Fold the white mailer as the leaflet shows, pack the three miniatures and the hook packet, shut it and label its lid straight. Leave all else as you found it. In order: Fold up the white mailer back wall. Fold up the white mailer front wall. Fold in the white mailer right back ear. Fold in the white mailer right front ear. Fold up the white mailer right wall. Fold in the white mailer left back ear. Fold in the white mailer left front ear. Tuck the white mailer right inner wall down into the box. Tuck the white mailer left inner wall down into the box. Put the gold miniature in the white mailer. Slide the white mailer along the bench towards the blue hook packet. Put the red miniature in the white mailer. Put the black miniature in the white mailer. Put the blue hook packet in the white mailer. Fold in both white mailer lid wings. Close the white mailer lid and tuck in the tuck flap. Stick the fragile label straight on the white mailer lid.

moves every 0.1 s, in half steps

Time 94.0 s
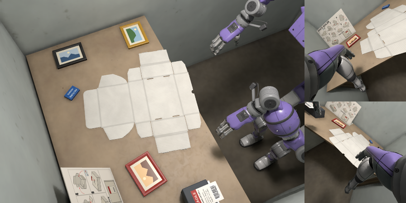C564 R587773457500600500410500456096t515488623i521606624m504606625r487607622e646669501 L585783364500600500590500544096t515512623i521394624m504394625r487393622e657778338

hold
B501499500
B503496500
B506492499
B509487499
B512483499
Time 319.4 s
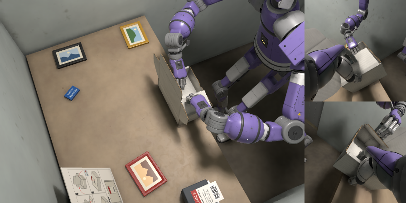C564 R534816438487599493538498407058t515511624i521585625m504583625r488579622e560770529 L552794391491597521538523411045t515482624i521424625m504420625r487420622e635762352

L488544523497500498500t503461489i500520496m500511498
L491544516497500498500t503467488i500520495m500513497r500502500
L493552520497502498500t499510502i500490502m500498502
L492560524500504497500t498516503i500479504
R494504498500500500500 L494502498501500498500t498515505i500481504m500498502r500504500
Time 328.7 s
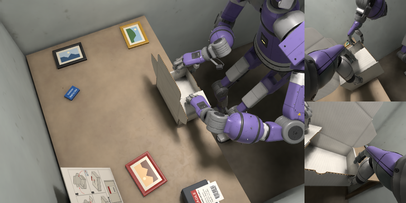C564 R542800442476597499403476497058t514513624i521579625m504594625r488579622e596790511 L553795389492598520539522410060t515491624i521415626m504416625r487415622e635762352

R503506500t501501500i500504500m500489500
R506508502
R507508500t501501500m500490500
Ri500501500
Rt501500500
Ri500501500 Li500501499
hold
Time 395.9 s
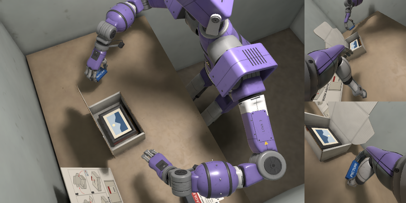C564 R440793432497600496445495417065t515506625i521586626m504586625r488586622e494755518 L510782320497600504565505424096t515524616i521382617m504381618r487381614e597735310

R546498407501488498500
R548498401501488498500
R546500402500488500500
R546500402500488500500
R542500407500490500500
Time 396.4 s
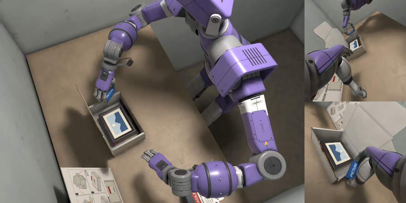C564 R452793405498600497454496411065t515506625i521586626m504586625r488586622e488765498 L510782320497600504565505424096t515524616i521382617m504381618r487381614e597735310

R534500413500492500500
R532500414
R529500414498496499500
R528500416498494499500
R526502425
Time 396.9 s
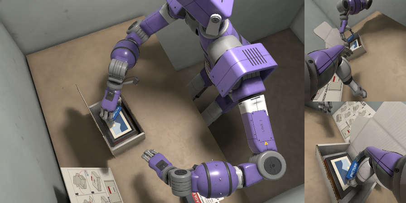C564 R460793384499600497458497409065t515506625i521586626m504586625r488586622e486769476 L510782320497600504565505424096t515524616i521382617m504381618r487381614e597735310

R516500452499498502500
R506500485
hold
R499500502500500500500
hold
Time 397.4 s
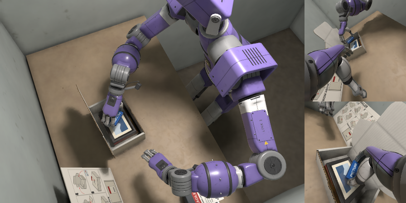C564 R462794378499600497459496409065t515506625i521586626m504586625r488586622e486770471 L510782320496600504565505424096t515524616i521382617m504381618r487381614e597735310

R500502500
R497518498500498500500
R491536496
R494548495
R498550499
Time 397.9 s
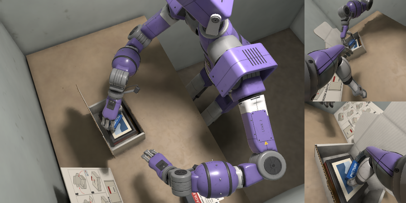C564 R461802377499600497460497408065t515506625i521586626m504586625r488586622e488771471 L510782320497600504565505424096t515524616i521382617m504381618r487381614e597735310

R502542501
R500528500
R500514500
hold
hold
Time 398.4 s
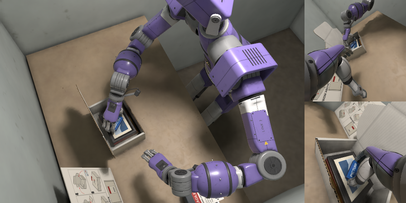C564 R461807377499600497460496408065t515506625i521586626m504586626r487586622e490773472 L510782320496600504565505424096t515524616i521382617m504381618r487381614e597735310

Rt499518499i499491500m500495500r500497500
Rt500506500i500497500m500498500r500499500
Rt500499500i500501500m500501500r500501500
Rt500499500m500501500r500501500
Rt500499500i500502500m500502500r500502500
Rt500498500i500502500m500502500r500503500
Rt500495500i500505500m500506500r500507500
Rt500496500i500505500
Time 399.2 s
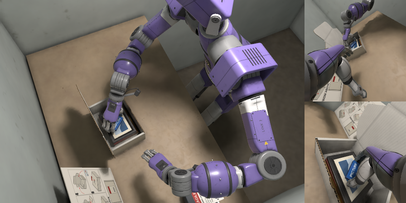C564 R461807377499600497460496408073t515502624i521590626m504590626r487590622e490773472 L510782320496600504565505424096t515524616i521382617m504381618r487381614e597735310

hold
hold
hold
hold
R500488500
R500470500
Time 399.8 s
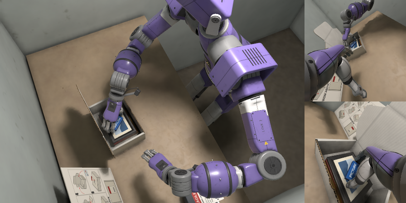C564 R461806377499600497460496408079t515499624i521593626m504593626r487594622e490773471 L510782320496600504565505424096t515524616i521382617m504381618r487381614e597735310

R500442500
R498428506
R485448541500506500500
R473480577500514500500e494490568
R465494594500518500500
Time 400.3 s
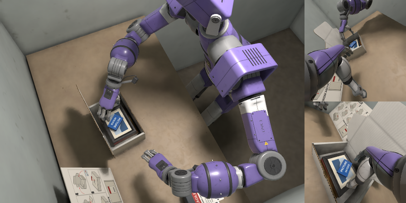C564 R457793388498600496454496411079t515499624i521593626m504594626r487594622e486769478 L510782320496600504565505424096t515524616i521382617m504381618r487381614e597735310

R464496595498516499500
R464494595
R465492591499496502500
R466488587500478500500
R464486585501464498500
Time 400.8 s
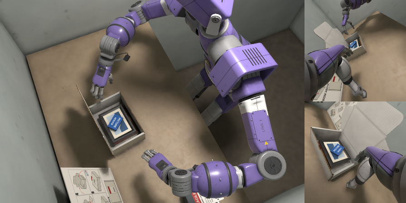C564 R447790413498600495459495409079t515499624i521593626m504594626r487594622e488763501 L510782320496600504565505424096t515524616i521382617m504381618r487381614e597735310

R466484577500456500500
R468484573500454500500
R469484572501454498500
R469484569501454498500
R469484569500454500500
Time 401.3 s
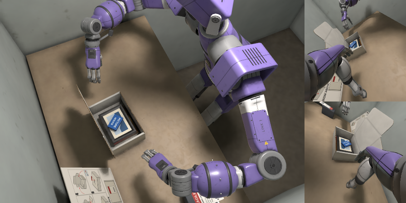C564 R439786433500600495501495400079t515499624i521593626m504594626r487594622e485751512 L510782320496600504565505424096t515524616i521382617m504381618r487381614e597735310

R469484569500454500500
R470486570500452500500
R471486566500456500500
R483490540503472500500
R496498512
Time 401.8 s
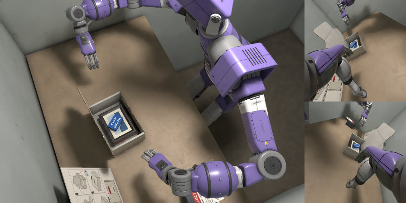C564 R432782448502600495535494407079t515499624i521593626m504594626r487594622e481746510 L510782320496600504565505424096t515524616i521382617m504381618r487381614e597735310

hold
hold
R492490474500484510500t500503500i500499500m500498500r500498500 L474490505492518504500t500499501i500504502m500503502r501503502
R485480446500466520500t500505500i500496500m500495500r500496500 L444480511484534508500t500493505i500509505m500509505r501508505
R482478434502460524500r500496500 L430478513480540510500t500489507i500512507m500513507r500512507
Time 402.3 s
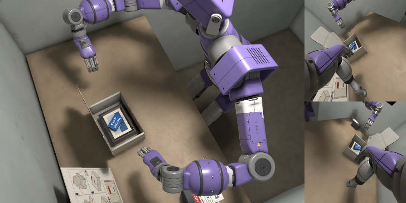C564 R430780441493600495550499414073t515503624i521591626m504590626r487591622e477746505 L503780321492600497551501414096t515520619i521388620m504387622r488386618e589740311

R482478437502460524500t500505500i500496500m500495500r500496500 L433478513477542511500t500490506i500510506m500512505r500512505
R484476441501460523500i500496500r500496500 L435476514477542511500i500511504m500512502r500512503
R484476441501460523500t500505500i500498500m500499500 L438476513479540512500t500492502i500511502m500511500r500511501
R483478440501460523500t500515499i500493500m500496499 L435476514479540512500t500489501i500510500m500512500r500512500
R482478437501460523500t500502500i500499500m500499500 L434476511480540510500t500491501i500510500m500512500r500511500
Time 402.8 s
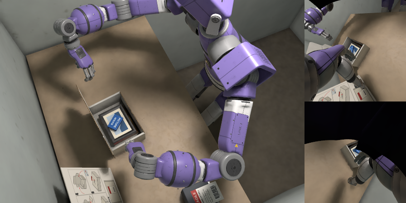C564 R424773424475596490578514439055t515514624i521584626m504585625r488587622e469742488 L484773324478596483515486402083t515504624i521406625m504407625r488406622e566744313

R483478440501460523500t500496500 L436478512480540510500t500492500i500505500m500506500r500505500
R483478442501460526500 L438478513479540512500t500494500i500506500m500505500r500505500
R484478441501460526500m500501500 L436478512479540512500t500495500
R485482439501462523500 L438480513480538510500t500494500
R496496445502468517500 L447496521482532507500i500502500m500501500
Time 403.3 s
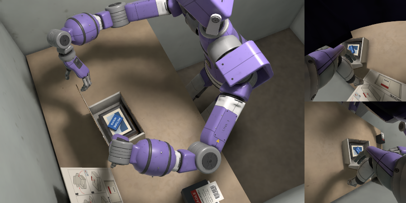C564 R420768407460589478590533471064t515508624i521586626m504586625r488587622e465735472 L466768327462589477481468407066t515495624i520413625m504414625r488413622e546740318

R509514452503476512500 L460514530488524503500t500487500i500507500m500504500
R519526457502484507500 L471526539492516501500t500499500i501500500m500500501
R523530465 L481530538m500499500
R527522473497508498500 L488522536503492502500
R527510480491520496500 L495512531509480504500i500499500
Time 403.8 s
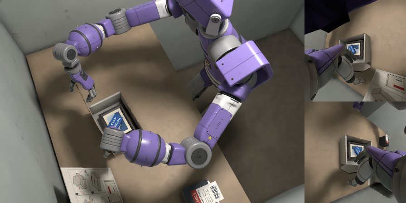C564 R425774397459588476590536475064t515508624i521586626m504586625r488587622e466738465 L460774337459588476477464410064t515492624i521414625m504414625r488413622e539742323

R517504490492516497500 L500504520508484506500
hold
hold
hold
R504498501494514495500 L504500505508486503500
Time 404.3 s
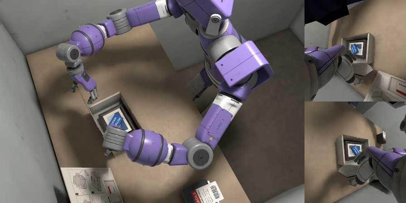C564 R427774396459588476589533469064t515508624i521586626m504586625r487587622e467740467 L460774339458588476484467407064t515493624i521414625m504414625r488413622e541744323

R510496503486528492500 L507498510512472507500
R515496504484532491500e509522539 L509496512514468508500
R515496504484532491500e509520539 L509496512516468509500
R514496501484532491500 L509496512516468509500
R516496499484532491500 L509494512516468509500
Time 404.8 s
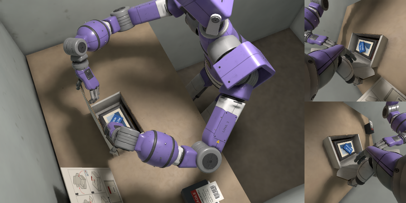C564 R431773397459588476577520439065t514507624i521586626m504586625r489588622e469746476 L463773342459588476515480403065t513494624i521414625m504414625r489412622e549750321

R516494499484532491500 L506494515516468509500t501499500r499501500
R517492498484532491500 L505494516516468509500t502498500
R521492496484532491500r498498500 L506492519514468511500r498502500
R523494492484530491500 L505492524514470511500t503498501
R527496490488524493500t503502501 L504494528511474508500t503498501r497501500
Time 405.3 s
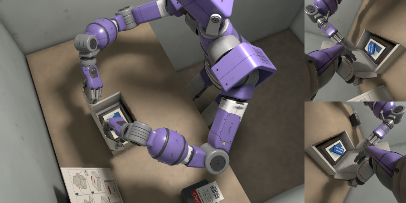C564 R435771396459588476559505419065t514506624i521586626m504586625r488586622e474753483 L464771347459588476541495409065t514494624i521414625m504414625r488414621e557755321

R530496487491518496500r498500500 L503496532509480504500t503498501
R529498484494514498500 L499498534506486505500t503497500
R527498480497510498500t501505500r500501500 L497498535505490504500t501498500i500501500r500501500
R527500477497506498500r501501500 L492498534t500494500i500504500m500502500r501505500
R522500477498504499500t500505500 L492500531500498500500t499498500i499500500m500499500r501499500
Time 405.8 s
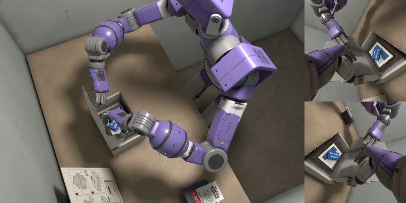C564 R443771391459588476548498412066t516505625i521586626m504586625r487586622e476756484 L463771356459588476553502415065t516495624i521416625m504415625r487417621e557759324

R514500485t500505500 L494500521500498500500t499497500i500499500m500499500r501497500
R506500495500500500500t500506500 Lm500499500
Lt500495500
Rt499506500
Lt500494500
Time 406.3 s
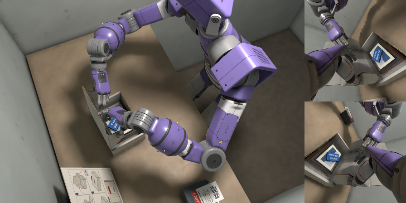C564 R445771390459588476548498412065t516507625i521586626m504586625r487587622e476757483 L463771358459588476553502416066t515495624i521414625m504414625r487413621e555759325

Lt500494500
Rt500501500i500496500m500495500r500495500 Lt500498500i500505500m500505500r500505500
Rt499500500 Lt500499500
Ri500496500m500495500r500495500 Li500505500m500505500r500505500
Rt500501500i500496500m500495500r500495500 Lt500499500i500505500m500505500r500505500
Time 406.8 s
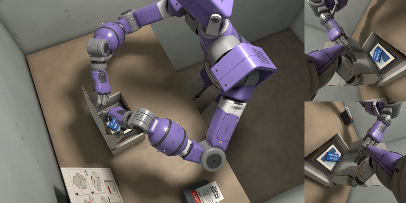C564 R445771390459588476548498412062t515505624i521582626m504582626r487582622e476757483 L463771358459588476553502415063t515496624i521419625m504418625r487418621e555759325

Rt500501500i500496500m500495500r500495500 Li500505500m500505500r500505500
Rt500501500i500495500m500495500r500495500 Li500505500m500505500r500505500
Rt500501500i500495500m500495500r500495500 Li500505500m500505500r500505500
Ri500494500m500495500r500495500 Li500505500m500505500r500505500
Ri500494500m500495500r500495500 Li500505500m500505500r500505500
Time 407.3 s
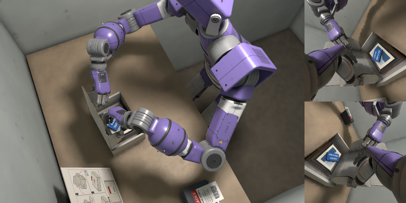C564 R445771390459588476548498412056t515503624i521573626m504573626r487573622e476757483 L463771358459588476553502415055t515498624i521428625m504427625r487427622e555759325

Rt500502500i500494500m500495500r500495500 Li500505500m500505500r500505500
Ri500494500m500495500r500495500 Li500505500m500505500r500505500
Ri500494500m500495500r500495500 Li500505500m500505500r500505500
Ri500494500m500494500r500495500 Li500505500m500505500r500505500
Ri500494500m500494500r500495500 Li500505500m500505500r500505500
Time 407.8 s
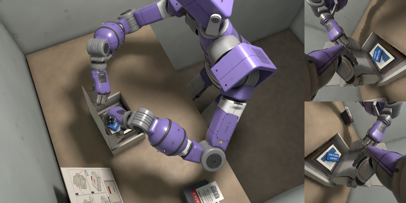C564 R445771390459588476548498412048t515502624i521565626m504565626r487566622e476757483 L463771358459588476553502415048t515498624i521435625m504435625r487434622e555759325

Ri500494500m500494500r500495500 Li500505500m500505500r500505500
Ri500493499m500494499r500494500 Li500505500m500505500r500505500
Ri500493499m500494499r500494500 Li500505500m500505500r500505500
Ri500494500m500495500r500494500 Li500505500m500505500r500505500
Ri500496500m500496500r500494500 Li500505500m500505500r500505500
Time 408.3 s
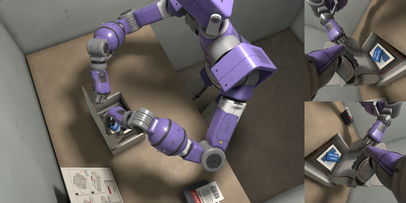C564 R445771390459588476548498412038t515502624i521554626m504555625r487556622e476757483 L463771358459588476553502415039t515497624i521444626m504443625r487443622e555759325

Ri500496500m500496500r500494500 Li500506500m500505500r500505500
Rt500508500i500498499m500500499r500494500 Li500505500m500505500r500505500
Rt501521499i500492496m500498498 Lt501491500i500502498m500500499r500506500
Rt502535496i499486493m500494497 Lt501478499i499507496m500502498r500504500
Rt503544489i498482490m500490495 Lt502463495i499513493m500506496
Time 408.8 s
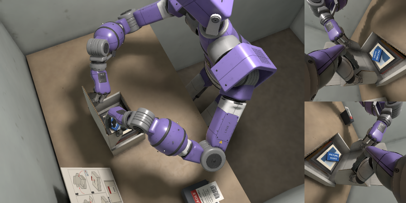C564 R444771390459588476548499412007t516524623i520541620m504549622r487549622e476757483 L463771358459588476553502415022t515487624i521453623m504448624r487450622e555759325

Rt503534490i499487493 Lt503456489i499517490m500509495
Rt503532488i498483492m501488497r500498500 Li499512493
Ri498482491 Lt503467487i497518491m501512497r500503500
Rt502532486i497481489 Li498520491m501509499
Rt502535485i497481488 Lt502467486i498521489
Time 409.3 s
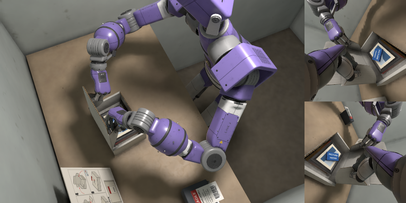C564 R445770390459588476547499412000t517527623i520541622m505538620r487547622e476757483 L463771357459588476554502416000t517474623i520458623m505463620r487453622e555759325

Rt502537484 Lt502464485
Lt502462484
L498500503
hold
R505506504496498505500 L505506504499500504500
R514518518490496513500 L524516505493500512500
R523530527487496520500 L537526507488498519500
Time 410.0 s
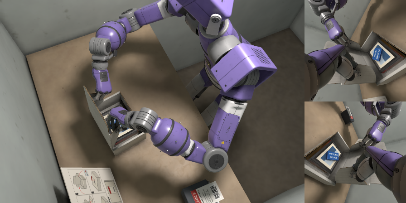C564 R446771391455585473548498412000t517528623i520541622m505538620r487547622e478758486 L465771358456586473554502416000t517473623i520458623m505463620r487454622e559760324

R527536527487498525500 L538532513485498524500t502464484i497520487
R523538522487500525500 L529536514485502524500
R516542519484502525500 L515540514484506525500t503465485m500504498
R508546519484506525500 L503544512485508526500
R504546518485508524500 L496546509485508526500
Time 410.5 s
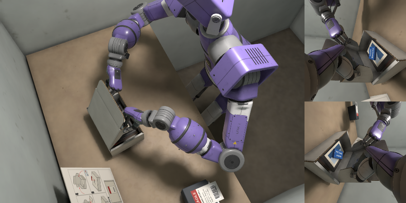C564 R451780398436567464547498412000t515528623i520541622m505539621r487547622e492766502 L472779361437568464552503415000t515472623i520458622m505462621r487454622e576767326

R501544516487508525500 L492546507485508526500
R499546514487508525500t504535485i497481487m501495497 L492548504487510525500m501505497
R499548512487508525500 L489550502487510525500
R494548511488508526500 L487552498487510525500
R493540510490506520500 L488544496490508520500
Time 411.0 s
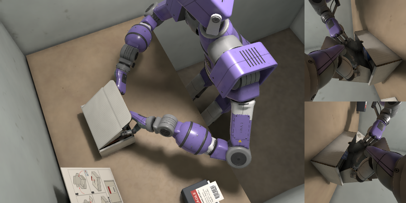C564 R449790401419545462541497409000t515528623i520540622m505539621r487547622e507774508 L468790361419545462544503410000t515472623i520459622m505461621r487454622e585771331

L494526498494504511500
R500508500499500502500
hold
Lm501506496
R500502500 Lt505466486i497518488
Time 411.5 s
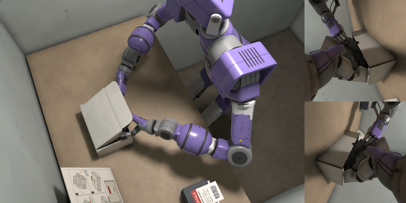C564 R449793402417540462540497408000t514528623i520540622m505540621r487547622e510775508 L468792361417540462543503410000t514472623i520459622m505461621r487454622e587772332

Lt502483495i499509495m501503498
Lt500501500i500499500m500500501
Rt506535485m501494496 Lm500499500r500499500
Lt500501500i500499501m500498500r500498500
Lt500500499i500498501m500497500r500497500
Lt501501499i500497500m499497500r500496500
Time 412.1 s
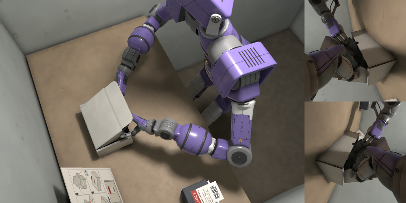C564 R449793402417540462540497408000t514528623i520540622m505540621r487547622e510775508 L468793361417540462543503410002t514475623i520457623m505459621r487452622e587772332

Lt501501499
hold
Li500499501
hold
hold
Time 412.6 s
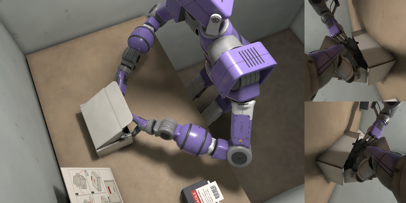C564 R449793402417540462540497408000t514528623i520540622m505540621r487547622e510775508 L468793361417541462543503410008t514478623i520454623m504457621r487449622e586772332

Rt507535485i497480487m501493496 L524490508t501498500
L548478516
L557472510501500496500
L556470495504500491500t500498500
L552472467508500486500t500496501i501492501m499492502r500495500
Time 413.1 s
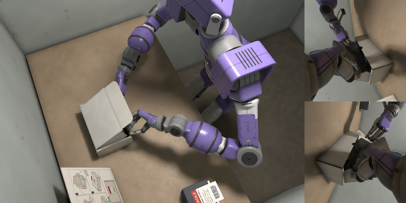C564 R449793402417540462540497408000t515528623i520540622m505540621r487547622e510775508 L479787362418544463543503410006t515476623i520454623m504457621r487449622e596767330

L541476441510498480500t500494501i501489501m500490502r499492501
L524470431516496475500t500493501i501490501m500490502r500495500
L506462435521492471500t500494501i500494501m501492502r500497500
L490454453527486470500t500494501
L481446476530484470500m500497501
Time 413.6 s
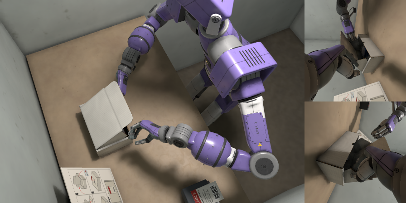C564 R449793402417540462540497408000t515528623i520540622m505540621r487547622e510775508 L486780348431565467548506412010t515468624i521443625m504444624r487442622e596745314

L474442491531482468500
L471444499531480468500
L472448511531478471500
Rt508534485i497480486 L472454524531474478500
L473462540529468484500
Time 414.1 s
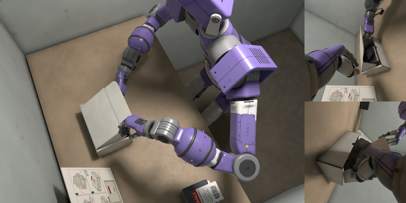C564 R449793402417540462540497408000t515528623i520540622m505540621r487547622e510775508 L480766348459589480566514427008t515465625i521442625m504442625r487441622e578747313

L473468553528462489500
L475472561526460492500
L477476565525458493500
L478480566524458495500
L478484566521458496500
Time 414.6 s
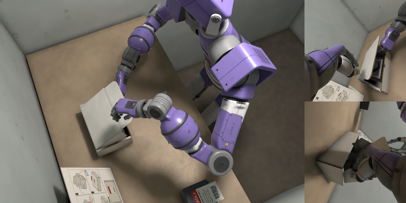C564 R449793402417540462540497408000t515528623i520540621m505540621r487547622e510775508 L474758364473596492589522461008t515465625i521442625m504442625r487441622e558755321

L480492567518458496500
L482500568516456499500
L483510570512452501500
L484516568506452502500
L487522568505452504500
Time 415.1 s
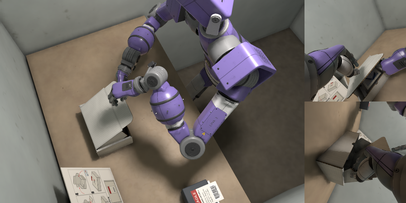C564 R449793402417540462540497408000t515528623i520540621m505540621r487547622e510775508 L468759385477597495597523509008t515465625i521442625m504442625r487441622e537762339

L491526566504456505500
L503526547501472506500
L511524526500488507500
Rt508534486i497479486m501492495 L518524513498496509500
L518522509497498508500
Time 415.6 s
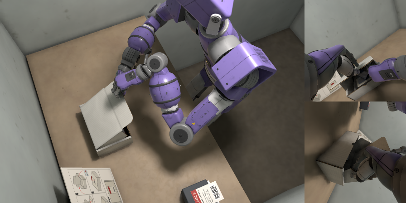C564 R449793402417540462540497408000t515528623i520540621m505539621r487547622e510775508 L470765396472596491590529532008t515465625i521442625m504442625r487441622e533768351

L511514506
hold
hold
Li500499501
Rt507528491i498484490m501494497
Rt502510498i499494497m500498499
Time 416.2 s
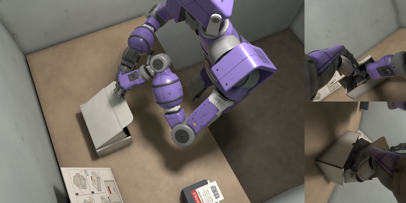C564 R449793402417540462540497408000t515527624i520539621m505539621r487547622e510775508 L471767396471595490590531532009t515465625i521441626m504442625r487441622e535769351

Rt500499500i500501500m500501500r500501500
Ri500501501r500502500
Rt501500499i500502501m500502500r500503500
R498500499500500500500t501500499i500503501m500503500r500503500 Li500501499
Rt501497500i500509502m499509502r500507500
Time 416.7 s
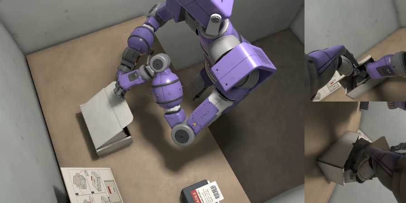C564 R449793402417541462540497408003t515523623i520540622m505542621r487550622e510775508 L471767396471595490590531532008t515465625i521441625m504442625r487441622e535769351

Rt501493500i501522503m499519503r500513500
Rt501495501i501523504
Ri501517502m500515503r500509500
Rt500503501i500508500r500506500
Rt499506500m500505501
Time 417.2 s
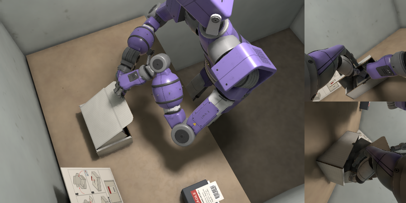C564 R449793402417541462540497408031t516519625i521565626m504565625r487566622e510775508 L471767396471595490590531532008t515465625i521442625m504442625r487441622e535769351

Rt499506500i500502499
Rt500506500m500501500
hold
Rt500506499
hold
